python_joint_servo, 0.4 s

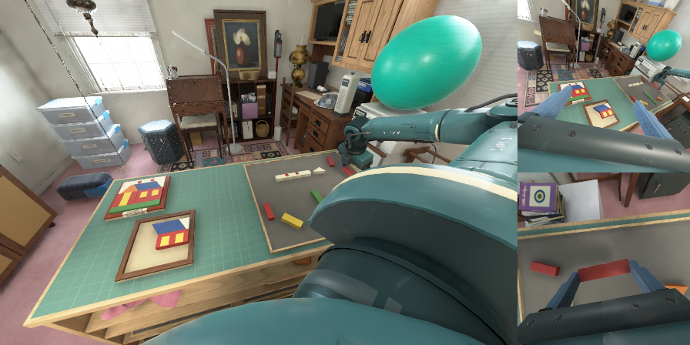R joints 53 108 -78 93 -102 69 104, 227 -696 934, -11 -34 -94, -93 36 -2, 88. L joints 49 40 -1 111 -83 86 -10, 466 191 1246, 42 -85 -33, -88 -46 8, 110. Torso joints 421. Base. Head -43 39. Camera 92 -59 1360, 57 -53 -63, -68 -73 0
right.servo_j([0.919, 1.887, -1.356, 1.619, -1.774, 1.197, 1.807])
right.gripper.move(0.088)
left.servo_j([0.855, 0.697, -0.011, 1.943, -1.456, 1.492, -0.181])
left.gripper.move(0.110)
torso.move(0.421)
base.move(0.000, 0.000, 0.000)
head.move(-0.752, 0.679)

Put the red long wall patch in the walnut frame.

right.servo_j([0.975, 1.927, -1.281, 1.916, -1.801, 1.193, 1.823])
right.gripper.move(0.078)
left.servo_j([0.858, 0.697, -0.011, 1.942, -1.456, 1.493, -0.180])
